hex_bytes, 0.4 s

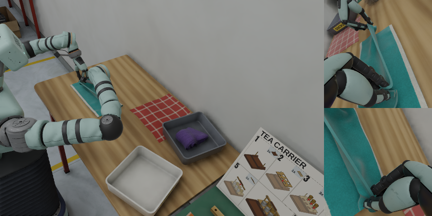R -181 902 980, -10 97 -21, 43 23 87, 0, tips 14 29 106, 20 41 105, 3 41 106. L -331 901 1133, -9 99 -7, -85 -5 52, 2, tips 12 -31 105, 18 -45 106, 3 -47 105. Base. Camera 1784, 7 68 73, 100 -10 0

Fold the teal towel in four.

8807479D3800800800FFF80080080080080080080080080090584A9BE800800800FFF800800800800800800800800800800800800
